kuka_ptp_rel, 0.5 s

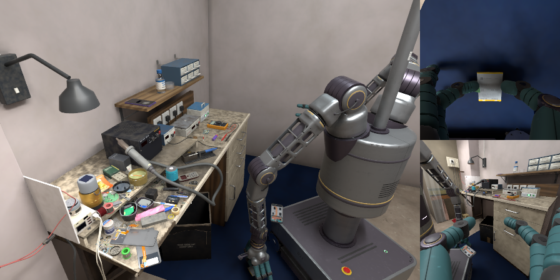R joints 53 65 17 100 35 73 -67, 500 -145 812, 0 100 1, 100 0 0, 74, tips 0 -53 232, 37 161 210, 0 50 235, -37 164 207. L joints 81 111 3 60 26 -12 71, 138 474 33, 0 0 -100, 100 0 0, 51, tips 0 40 211, 37 -136 228, 0 -39 213, -37 -134 229. Torso joints 22. Camera -701 1115 1503, 81 -34 -47, -39 -92 -1

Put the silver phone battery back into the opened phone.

R: GRIP(73.7)
L: PTP_REL {A1 0.42, A2 -1.14, A3 0.51, A4 2.15, A5 -1.24, A6 -1.15, A7 -0.38}
L: GRIP(35.5)
L: SET_index({index_x 0.0, index_y 3.1, index_z 1.6})
L: SET_ring({ring_x 0.0, ring_y 7.0, ring_z 2.4})
